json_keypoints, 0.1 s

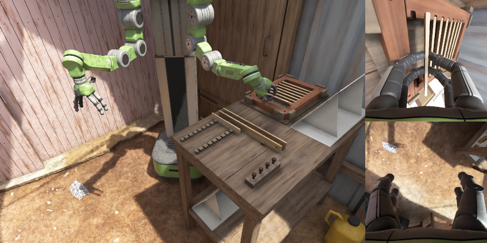R 542 -321 140, 0 0 -100, 15 99 0, 126, tips 18 -74 147, 18 74 147, -18 74 147, -18 -74 147. L 279 586 80, -48 53 -70, -50 49 71, 0, tips 18 8 145, 18 -8 145, -18 -8 146, -18 9 145. Base. Camera 1407 313 722, -79 -16 -59, -14 99 -7
{"right": {"points": [542.4, -320.6, 260.1, 531.1, -393.1, 140.3, 553.1, -248.7, 139.9], "thumb": [18.4, -73.8, 146.7], "index": [18.4, 73.7, 146.7], "middle": [-18.4, 73.7, 146.7], "ring": [-18.4, -73.7, 146.7]}, "left": {"points": [336.5, 522.8, 164.5, 274.2, 591.1, 87.3, 284.4, 581.0, 72.9], "thumb": [18.4, 8.4, 144.7], "index": [18.4, -8.0, 145.5], "middle": [-18.4, -7.7, 145.5], "ring": [-18.4, 8.6, 145.0]}, "base": [0.0, 0.0, 0.000]}

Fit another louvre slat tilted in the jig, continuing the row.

{"right": {"points": [542.5, -320.4, 260.2, 531.1, -392.8, 140.3, 553.2, -248.4, 140.1]}, "left": {"points": [332.4, 526.0, 157.2, 269.6, 593.6, 79.9, 279.5, 583.7, 65.7], "thumb": [18.4, -16.8, 129.2], "index": [18.4, 29.2, 118.9], "middle": [-18.4, 29.3, 119.5], "ring": [-18.4, -28.0, 119.2]}, "base": [0.2, 0.1, 0.000]}
